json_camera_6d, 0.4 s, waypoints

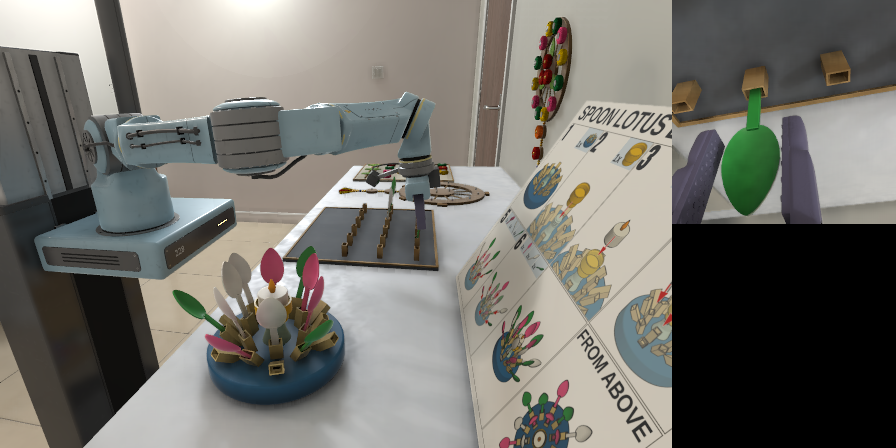R 174 -17 768, 17 94 30, 20 -33 92, 40. Camera 315, -4 -94 -33
{"arm": {"position": [0.174, -0.017, 0.768], "rotation": [-0.965, 0.091, 0.245, 0.202, -0.333, 0.921], "gripper": 0.040}}

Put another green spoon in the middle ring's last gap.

{"arm": {"position": [0.174, -0.011, 0.767], "rotation": [-0.965, 0.092, 0.246, 0.203, -0.333, 0.921], "gripper": 0.030}}
